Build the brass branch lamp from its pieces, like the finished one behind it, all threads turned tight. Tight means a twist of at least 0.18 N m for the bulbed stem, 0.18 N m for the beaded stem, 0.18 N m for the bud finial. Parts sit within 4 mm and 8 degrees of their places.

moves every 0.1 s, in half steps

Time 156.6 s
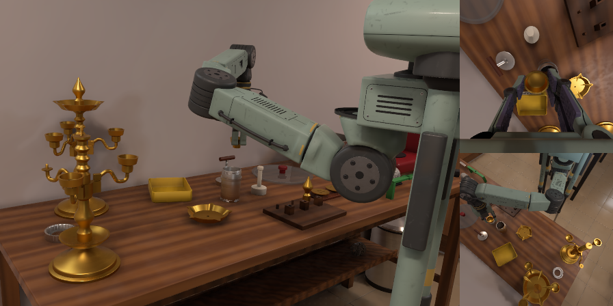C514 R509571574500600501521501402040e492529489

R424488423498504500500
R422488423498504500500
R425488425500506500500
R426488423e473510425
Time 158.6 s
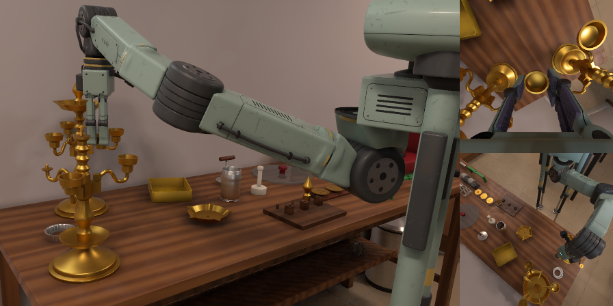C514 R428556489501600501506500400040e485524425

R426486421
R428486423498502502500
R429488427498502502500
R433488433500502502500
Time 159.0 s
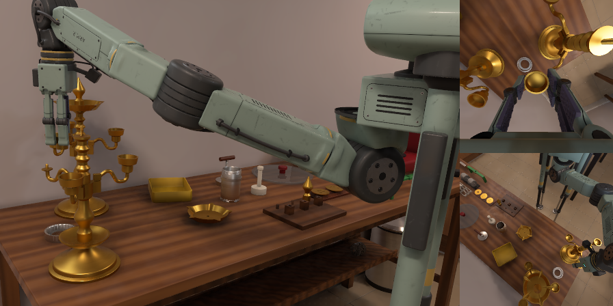C514 R412553472501600500504500400040e484523427

R445490442500502502500
R462492462498502502500
R481496483
hold
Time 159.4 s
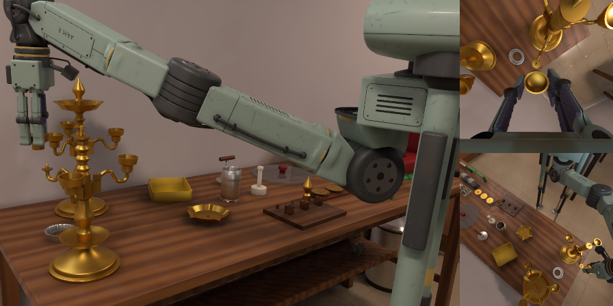C514 R405552465500600500503500400040e484523433

R498500502
hold
hold
hold
R510516500
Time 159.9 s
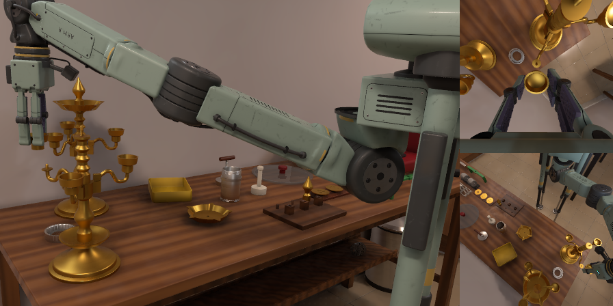C514 R405552465500600500503500400040e484523433

R520532499
R520538499
R514534501
R506528500
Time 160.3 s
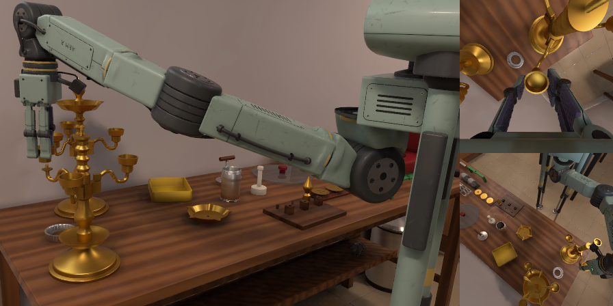C514 R409559465500600500503500400040e484526424

R502522498
R500514500
hold
hold
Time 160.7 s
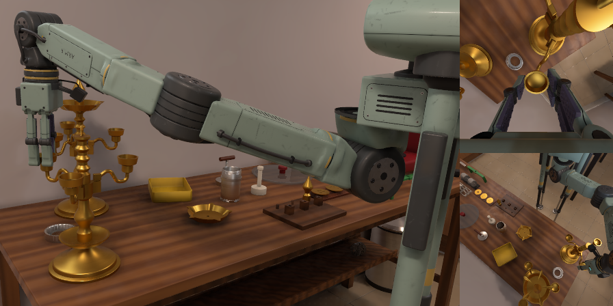C514 R409562465500600500503500400040e484528422

R500500500500500500515
hold
hold
hold
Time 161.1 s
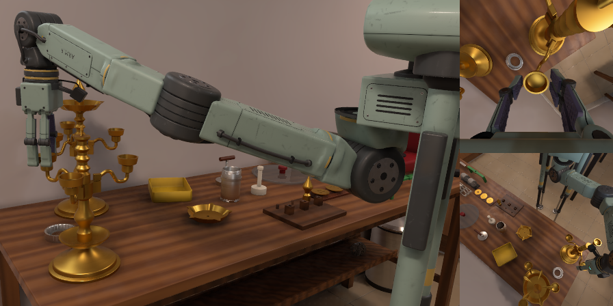C514 R409562465500600500503500400055e484528422

hold
hold
R500476500
R500452502500500500540
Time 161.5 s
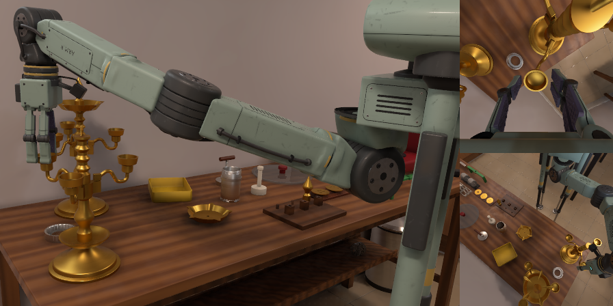C514 R409559465500600500503500400055e484527423

R504446510500494500540
R509462520500486500540
R514488535500476500540
R518514551500466500540
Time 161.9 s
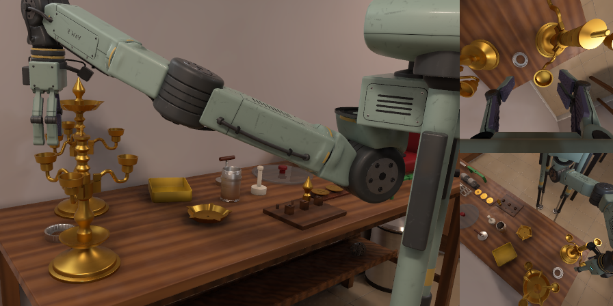C514 R412553471500600500516500401084e485523428

R525536567500454500540
R533550577500446500500
R539556574500444500500
R545556570502442500500
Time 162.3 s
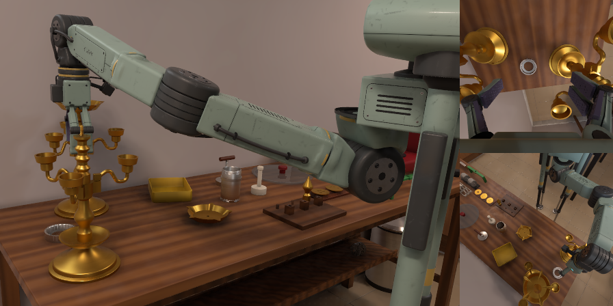C514 R419564487500600499554500416118e483526428

R551556564502440500500
R555554556500442500500
R560554549502442500500
R566554543502440500500
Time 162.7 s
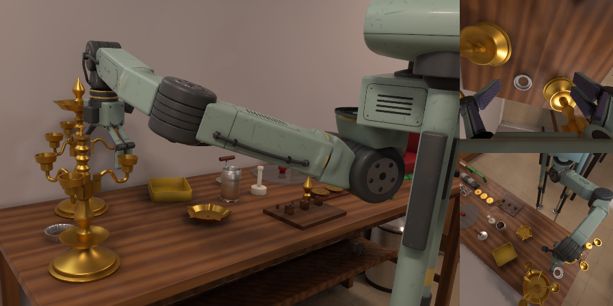C514 R432576499499600500585501448119e483530426

R572556535502440498500
R575554527502442498500
R583556520500440498500
R587552518500442498500
